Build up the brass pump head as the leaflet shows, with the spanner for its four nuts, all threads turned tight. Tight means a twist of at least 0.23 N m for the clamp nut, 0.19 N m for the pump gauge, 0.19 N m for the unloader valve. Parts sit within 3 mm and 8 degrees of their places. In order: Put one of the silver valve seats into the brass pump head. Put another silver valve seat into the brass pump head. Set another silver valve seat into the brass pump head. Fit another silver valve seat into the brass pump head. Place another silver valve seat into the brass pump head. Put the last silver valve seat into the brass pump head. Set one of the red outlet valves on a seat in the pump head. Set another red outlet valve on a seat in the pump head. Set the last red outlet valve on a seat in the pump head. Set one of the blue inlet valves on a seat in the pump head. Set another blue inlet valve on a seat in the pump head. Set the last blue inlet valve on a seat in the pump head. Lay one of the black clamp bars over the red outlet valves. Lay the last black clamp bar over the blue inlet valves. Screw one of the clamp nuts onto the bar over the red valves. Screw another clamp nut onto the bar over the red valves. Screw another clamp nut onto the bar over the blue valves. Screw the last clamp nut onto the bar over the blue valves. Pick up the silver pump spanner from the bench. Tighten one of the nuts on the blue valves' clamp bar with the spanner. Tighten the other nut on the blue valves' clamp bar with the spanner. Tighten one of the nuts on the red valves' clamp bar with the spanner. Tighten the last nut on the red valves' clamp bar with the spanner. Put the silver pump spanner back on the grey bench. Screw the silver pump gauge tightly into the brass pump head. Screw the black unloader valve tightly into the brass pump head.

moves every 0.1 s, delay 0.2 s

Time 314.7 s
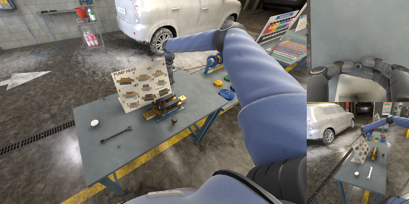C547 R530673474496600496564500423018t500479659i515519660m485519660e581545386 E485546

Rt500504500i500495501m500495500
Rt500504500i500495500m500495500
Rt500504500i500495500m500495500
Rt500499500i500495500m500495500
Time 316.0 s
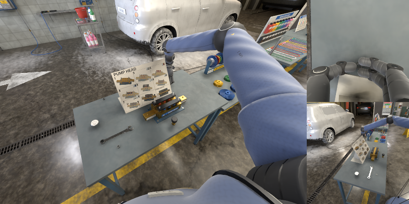C547 R530673474496600496564500423003t500485658i515511660m485511660e581544385 E485546

R500494499
R499489498
R499485498
R500485498
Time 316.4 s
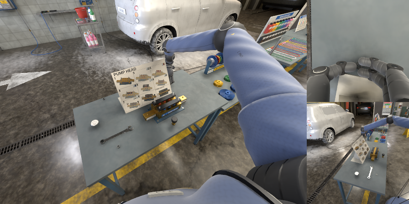C547 R531672474496600496564500423003t500485658i515511660m485511660e581544385 E485546

R502486497
R505487495
R511485490501501499500
R518481485
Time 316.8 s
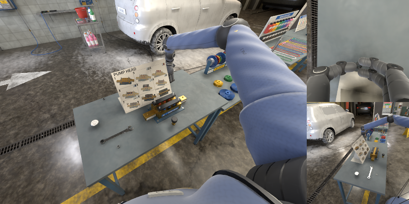C547 R531667474496600497564500423003t500485658i515511660m485511660e583541385 E485546

R525476480501500498500
R528472478501500497500
R524471480498500495500
R518474486494499492500
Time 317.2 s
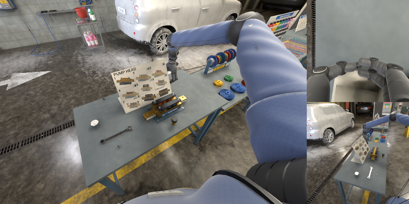C547 R538660468497600498563500423003t500485658i515511660m485511660e594535381 E485546

R511480492491497491500
R508485495491495492500
R514488493494492494500
R519490488497488497500e499490498
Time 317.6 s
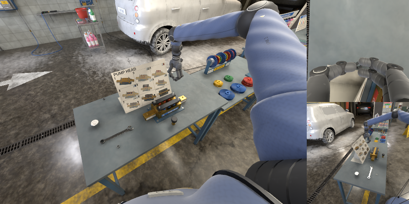C547 R546650463506600493564491424003t500485658i515511660m485511660e594527380 E485546

R517491480499484499500
R508492474500482500500
R498492470500481500500
R492492467500480500500
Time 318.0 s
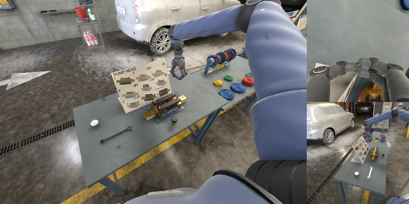C547 R553646458513599489575483436003t500485658i515511660m485511660e595522378 E485546

R486492464500480500500
R484492463500481501500
R483492462499481501500
R483492462499480500500e507488493
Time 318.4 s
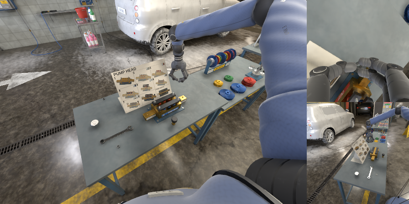C547 R551644445515599494590484460003t500485658i515511660m485511660e604515374 E485546

R483493461499480500500e504487494
R482493462500481500500
R482495462499481499500
R483496464499481499500
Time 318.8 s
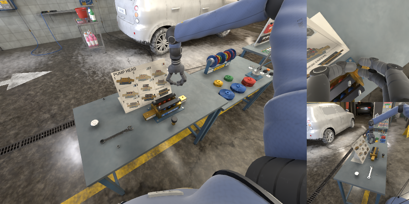C547 R544641430516599498598484487003t500485658i515511660m485511660e608509370 E485546

R486500470499485499500
R490503477499489500500
R494506487499494500500
R498508494
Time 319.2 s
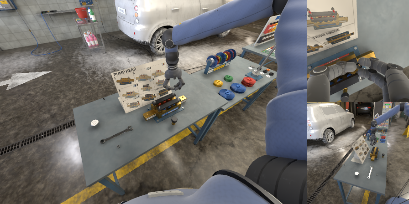C547 R538641416517598503598483512003t500485658i515511660m485511660e608506369 E485546

R499505498
R499501499500500500500
R499498499
hold
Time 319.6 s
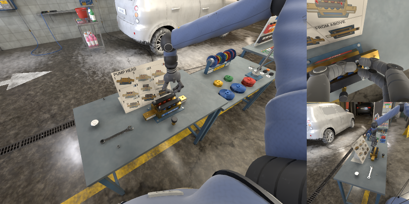C547 R536644413517598503597483518003t500485658i515511660m485511660e608507370 E485546

Rt500505497
hold
hold
hold
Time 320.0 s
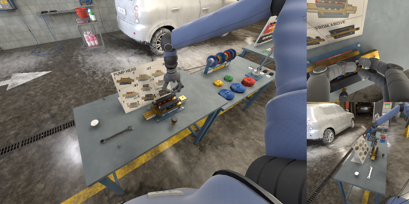C547 R536644413517598503597483518003t500485658i515511660m485511660e608507370 E485546

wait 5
R499500498
R499502498
R499503498
R499502499
R499501499
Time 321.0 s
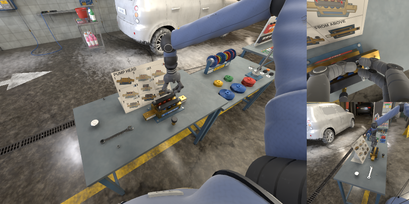C547 R536645413517598503597483518003t500485658i515511660m485511660e608508370 E485546

R499501499
hold
hold
hold
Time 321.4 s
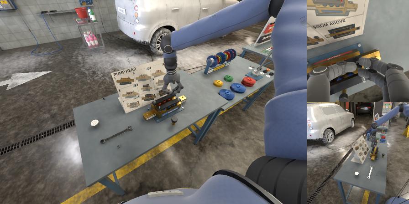C547 R536646413517598503597483518003t500485658i515511660m485511660e607509370 E485546

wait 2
R500500498500500505500
R500503499499500510500e534520491
R502504499498500512500e543530489
R502504499498500512500e537528489
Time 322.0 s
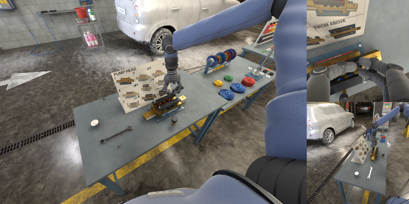C547 R537646413513599503597487518003t500485658i515511660m485511660e610509370 E485546

R500502499e523516492
R499500499500502503500
R498500499500514501500
R498500499500529500500
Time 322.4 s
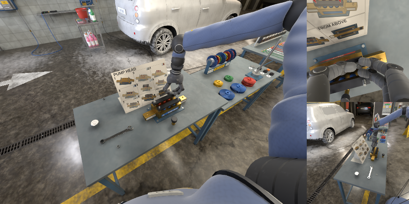C547 R536648413500600501598500518003t500485658i515511660m485511660e623518366 E485546

R499501499500541500500e502510502
R499501499500548500500
R500501499500551500500
R500500499500551500500e503512501
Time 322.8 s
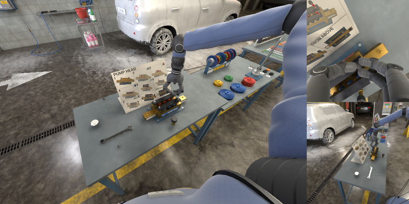C547 R536648414500600500597500475003t500485658i515511660m485511660e625521366 E485546

R500500499500551500500e500505501
R500501498500550500500e498501501
R500500498500548500500
R500500498500548500500
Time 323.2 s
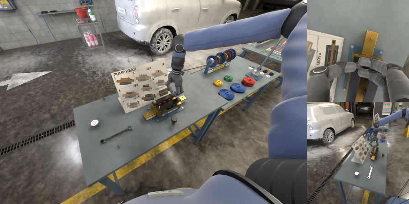C547 R537648414500600501556501417003t500485658i515511660m485511660e626524366 E485546

R500500498499550500500e503511501
R500500498500551500500
R499500498500551500500
R499500498500551500500e501510501
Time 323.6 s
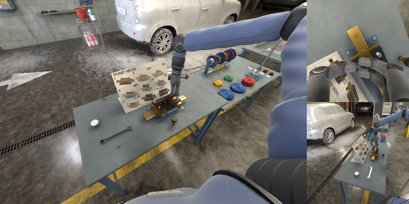C547 R537648414500600500489500401003t500485658i515511660m485511660e627526365 E485546

R499500498500552500500
R499500498500552500500
R499500498500551500500e501509501
R499500498500551500500
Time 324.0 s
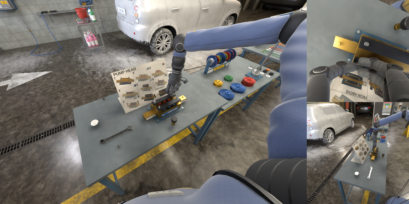C547 R537648414500600500425500433003t500485658i515511660m485511660e628529366 E485546

R499500498500551500500
R499500498500551500500e501511501
R499500498500551500500
R498500498500551500500e500507501
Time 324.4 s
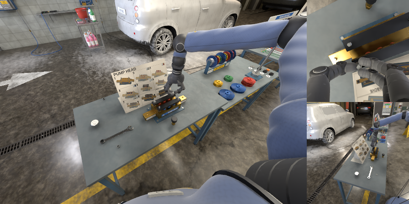C547 R537648413500600500400500500003t500485658i515511660m485511660e630533365 E485546

R498500498500552500500
R498500498500552500500
R498500498500551500500e500508501
R498500499499551500500
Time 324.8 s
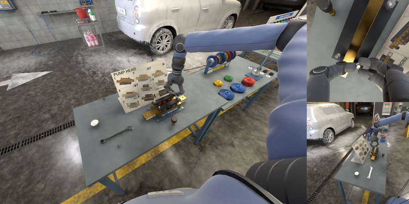C547 R537648413500600501425499567003t500485658i515511660m485511660e630535365 E485546

R498500499499547500500e497494501
R498500499500540500500t500504499m500496499e495478500
R499500498500526500500t500502500i500499500m500499500e494479500
Rt500499500i500501500m500501500
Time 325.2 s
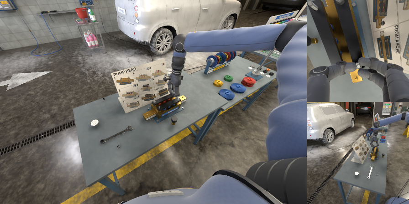C547 R537648413500600500485500599003t500485658i515510660m485510660e630536366 E485546

Rt500498500i500502500m500502500
Rt500496500i500504500m500504500
Rt500496500i500505500m500505500
Rt500497500
